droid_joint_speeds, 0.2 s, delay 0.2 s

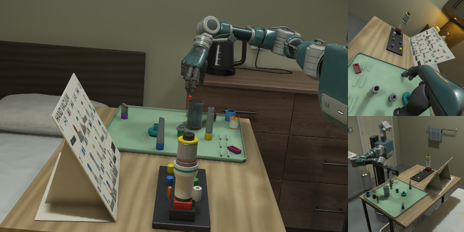R joints 90 100 -82 105 119 -73 -49, 390 -407 194, 0 0 -100, 61 79 0, 82, tips 15 -2 124, 24 95 125, 6 95 125, -10 40 66, -22 39 59. Torso joints 642. Base. Camera 880 1192 615, -24 -92 -31, -97 23 7

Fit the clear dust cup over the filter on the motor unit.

[-0.02, 0.08, -0.24, -0.45, 0.15, -0.08, -0.68, 0.15, 0.000, 0.000, 0.000, 0.000, 0.000, 0.000, 0.000, 0.000, 0.000, 0.000, 0.000, 0.000, 0.000, 0.000, 0.000, 0.008, 0.000, 0.000, 0.00]
